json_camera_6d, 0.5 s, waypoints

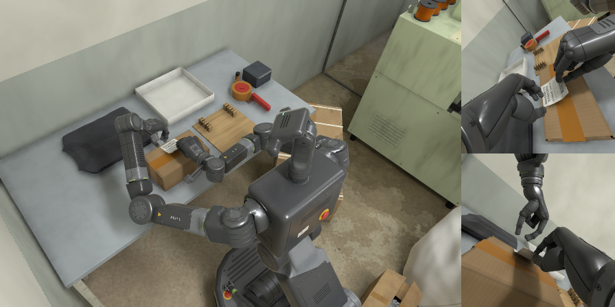R -208 -22 1403, -50 0 87, -42 -87 -24, 0, tips 15 43 123, 16 56 125, 6 44 67, -10 42 59, -22 41 54. L -287 -49 1401, -1 60 80, -56 66 -50, 20, tips 15 -30 125, 24 -64 125, 6 -65 125, -10 -40 66, -21 -39 60. Base. Camera 2049, 5 -62 -78
{"right": {"position": [-0.208, -0.022, 1.403], "rotation": [-0.758, 0.486, -0.435, -0.424, -0.874, -0.238], "gripper": 0.000, "thumb": [0.015, 0.043, 0.123], "index": [0.016, 0.056, 0.125], "middle": [0.006, 0.044, 0.067], "ring": [-0.010, 0.042, 0.059], "little": [-0.022, 0.041, 0.054]}, "left": {"position": [-0.287, -0.049, 1.401], "rotation": [0.829, 0.451, -0.331, -0.560, 0.663, -0.497], "gripper": 0.020, "thumb": [0.015, -0.030, 0.125], "index": [0.024, -0.064, 0.125], "middle": [0.006, -0.065, 0.125], "ring": [-0.010, -0.040, 0.066], "little": [-0.021, -0.039, 0.060]}, "base": [0.000, 0.000, 0.000]}

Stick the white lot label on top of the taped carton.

{"right": {"position": [-0.199, 0.006, 1.417], "rotation": [-0.758, 0.486, -0.434, -0.426, -0.874, -0.234], "gripper": 0.000, "thumb": [0.015, 0.044, 0.123], "index": [0.016, 0.054, 0.124], "middle": [0.006, 0.044, 0.067], "ring": [-0.010, 0.042, 0.060], "little": [-0.021, 0.041, 0.055]}, "left": {"position": [-0.240, -0.050, 1.464], "rotation": [0.826, 0.455, -0.332, -0.563, 0.663, -0.493], "gripper": 0.020, "thumb": [0.015, -0.030, 0.125], "index": [0.024, -0.065, 0.125], "middle": [0.006, -0.065, 0.125], "ring": [-0.010, -0.040, 0.066], "little": [-0.021, -0.040, 0.060]}, "base": [0.000, 0.000, 0.000]}
